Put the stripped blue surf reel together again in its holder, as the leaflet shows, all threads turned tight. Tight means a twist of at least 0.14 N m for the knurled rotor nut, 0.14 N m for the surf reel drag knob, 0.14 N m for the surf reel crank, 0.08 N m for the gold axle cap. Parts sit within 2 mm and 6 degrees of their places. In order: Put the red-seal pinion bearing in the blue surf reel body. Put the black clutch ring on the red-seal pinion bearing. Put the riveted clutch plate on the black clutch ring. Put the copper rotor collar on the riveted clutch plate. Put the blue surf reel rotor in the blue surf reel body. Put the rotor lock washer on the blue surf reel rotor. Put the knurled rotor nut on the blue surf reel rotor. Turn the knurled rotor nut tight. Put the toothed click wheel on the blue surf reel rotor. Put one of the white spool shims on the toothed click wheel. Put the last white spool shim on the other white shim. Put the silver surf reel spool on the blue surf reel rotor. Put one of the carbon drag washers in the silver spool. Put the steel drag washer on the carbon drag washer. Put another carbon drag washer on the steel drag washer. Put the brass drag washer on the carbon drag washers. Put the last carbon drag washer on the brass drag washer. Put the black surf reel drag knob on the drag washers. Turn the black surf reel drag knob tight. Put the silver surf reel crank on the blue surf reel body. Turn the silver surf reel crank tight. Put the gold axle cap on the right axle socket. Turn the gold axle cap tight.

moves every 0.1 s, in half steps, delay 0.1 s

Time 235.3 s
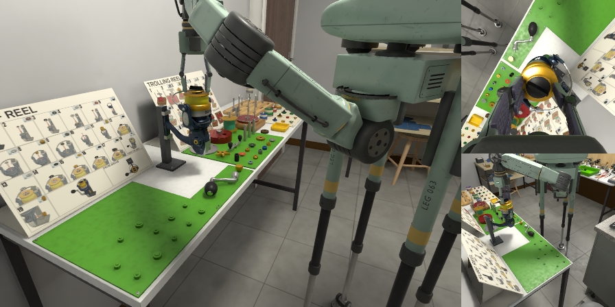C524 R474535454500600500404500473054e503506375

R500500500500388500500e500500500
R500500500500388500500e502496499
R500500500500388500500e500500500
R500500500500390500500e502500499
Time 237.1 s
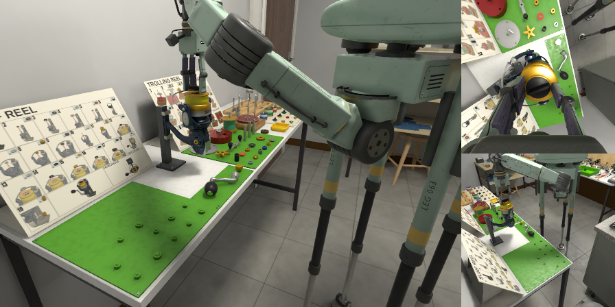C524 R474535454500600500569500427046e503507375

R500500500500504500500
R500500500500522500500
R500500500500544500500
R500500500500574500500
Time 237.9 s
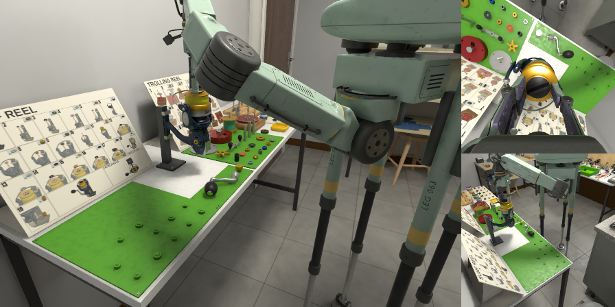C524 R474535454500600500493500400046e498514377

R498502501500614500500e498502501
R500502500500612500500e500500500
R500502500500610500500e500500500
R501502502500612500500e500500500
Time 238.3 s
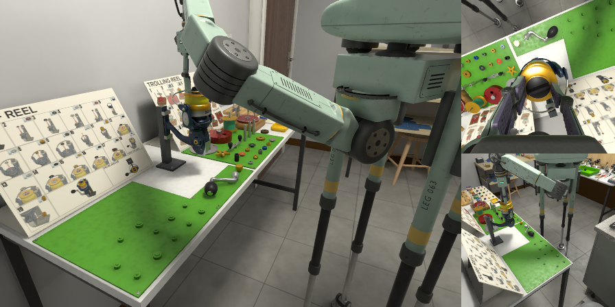C524 R474535454500600500421500439046e497515377

R501502502500614500500e500500500
R501502502500612500500e498502501
R501502502500610500500e500502500
R501502502500614500500e500500500
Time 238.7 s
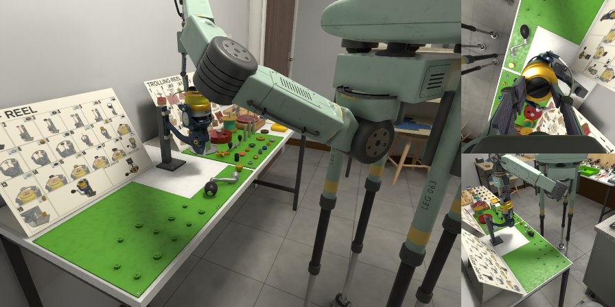C524 R474535454500600500402500517046e497516377

R501502502500614500500e500500500
R501502502500614500500e500500500
R501502502500612500500e500500500
R501502502500612500500e500500500
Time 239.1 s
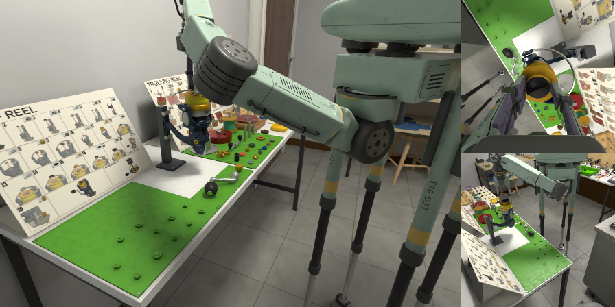C524 R474535454500600500448500585046e497516378

R501502502500614500500e500500500
R500502500500612500500e500500500
R500502500500614500500e500500500
R500502500500612500500e500500500
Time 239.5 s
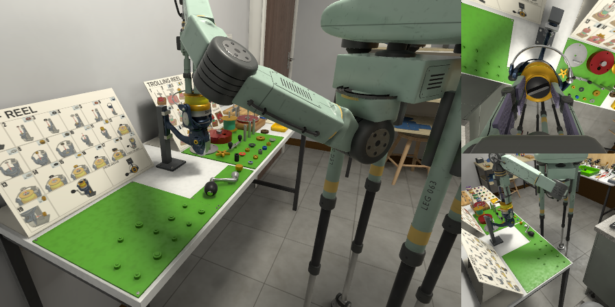C524 R474535454500600500529500596046e497516378

R500502500500608500500e498500501
R500502500500586500500e498500501
R500502500500560500508e500500500
R500502500500530500500
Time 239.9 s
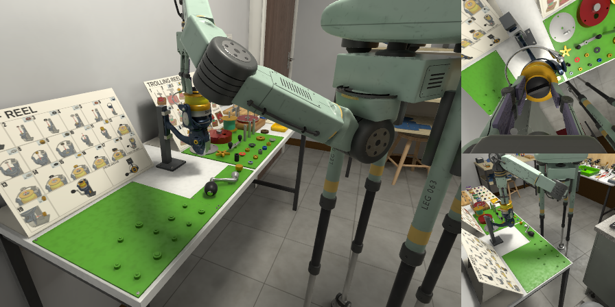C524 R474535454500600500584500554046e497516377

hold
hold
R500498500500496500500
R500500500500480500500
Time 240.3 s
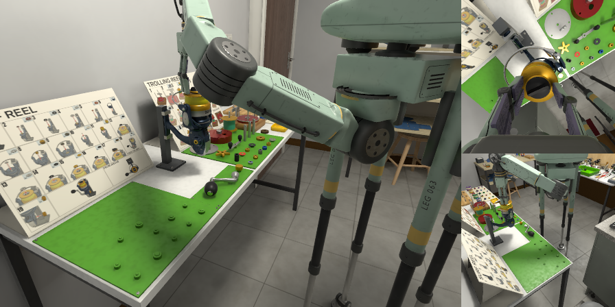C524 R474535454500600500588500547054e496516377

R500500500500456500500
R500500500500426500500
R500500500500400500500
R500500500500388500500
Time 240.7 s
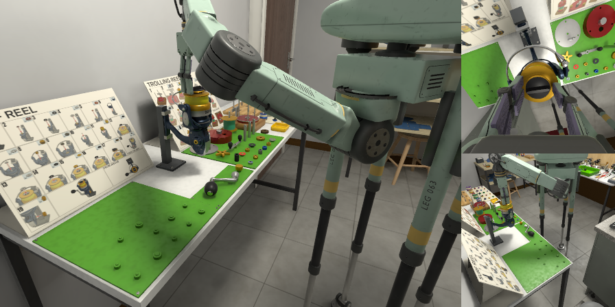C524 R474535454500600500562500578054e498513377

R500500500500386500500e529456491
R500500500500388500500e516476497
R500498500500390500500e500500500
R500500500502388499500e499504498
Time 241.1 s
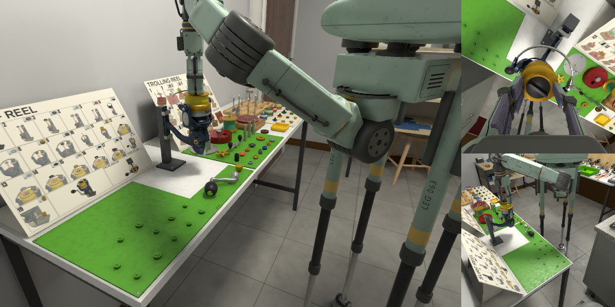C524 R474535454500600500483500599054e503506375

R500500500502386499500e499504498
R500500500500388500500e500500500
R498500501500388500500e500498500
R500500500500388500500e500500500
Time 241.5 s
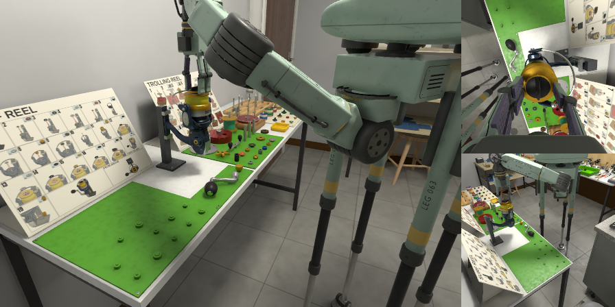C524 R473535454500600500415500553054e503506375

R502500499500388500500e502498499
R500500500500388500500e500500500
R500500500500386500500e501498502
R500500500500388500500e500500500
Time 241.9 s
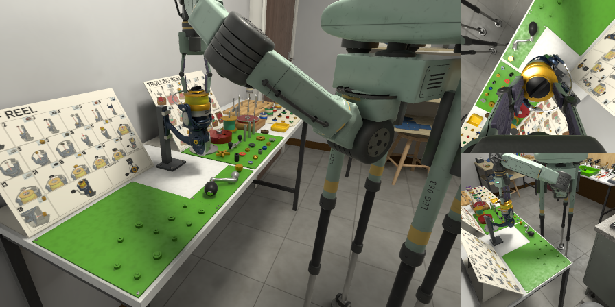C524 R474535454500600500404500472054e503506375

R500500500500388500500e498500501
R500500500500388500500e503496501
R500500500500388500500e500500500
R500500500500388500500e502498499
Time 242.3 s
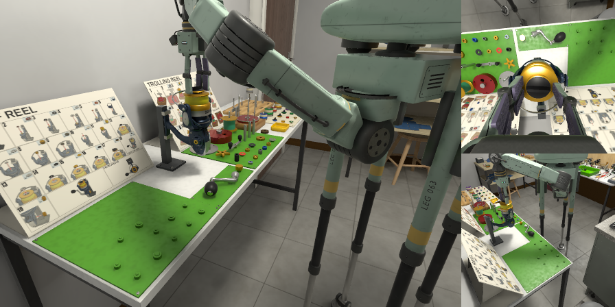C524 R474535454500600500457500410054e503506375

R500500500500390500500e500500500
R500500500500388500500e495508503
R500500500500394500500e498502501
R500500500500412500500e496504502
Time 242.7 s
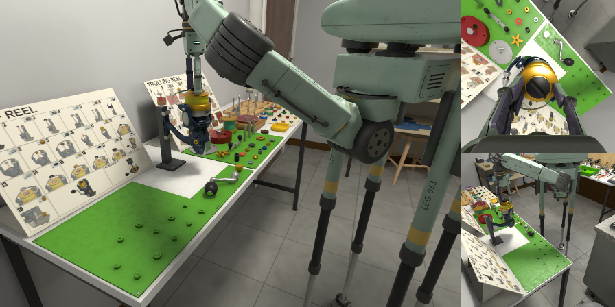C524 R474535455500600500537500407054e503506375

R500500500500440500500e496506500
R500500500500468500500
R500500500500488500500
hold
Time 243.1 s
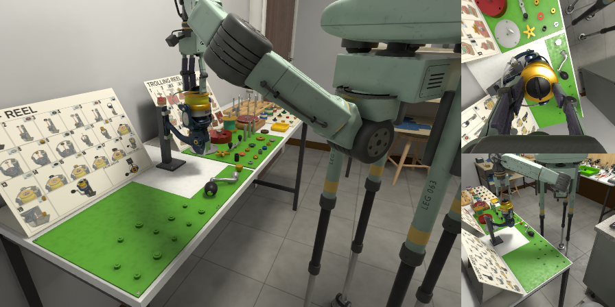C524 R474535454500600500569500428054e502507375

hold
hold
R500500500500502500489
hold
R500500500500500500500
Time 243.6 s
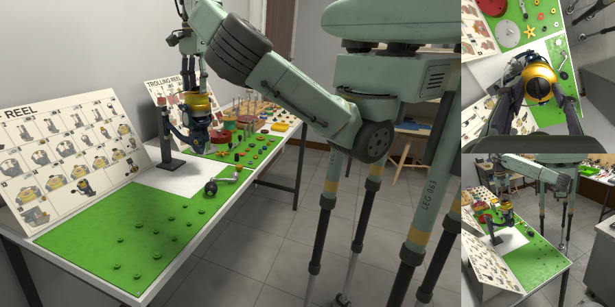C524 R474535454500600500569500428052e502506375

hold
hold
hold
R500500500500504500500
R500500500500520500500
